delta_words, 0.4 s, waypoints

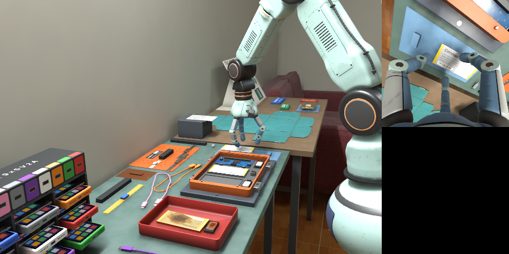R 185 395 1241, 7 100 -3, -92 7 38, 64, tips 0 -40 147, 35 20 147, -35 20 147. Base. Camera 445, -1 26 96, 100 3 0

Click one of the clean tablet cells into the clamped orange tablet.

R left 4 down 20 near 3 ccw 1 open 1t500500500i500500500m500500500
